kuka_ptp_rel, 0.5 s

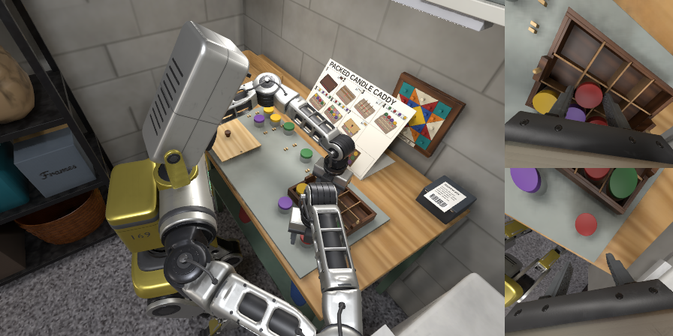R joints 98 47 -86 125 -80 95 15, 340 -150 119, 0 0 -100, 89 -45 0, 62. L joints 104 13 -110 79 -74 77 -80, 487 33 64, 0 0 -100, 62 -78 0, 54. Torso joints 357. Base. Camera 117 -467 818, 15 65 -74, 97 -23 -1

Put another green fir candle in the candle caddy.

R: PTP_REL {A1 0.11, A2 -0.15, A3 0.05, A4 -0.10, A5 0.13, A6 0.10, A7 0.07}
L: PTP_REL {A1 5.71, A2 5.61, A3 -0.16, A4 3.01, A5 3.69, A6 3.08, A7 5.97}
L: GRIP(61.9)
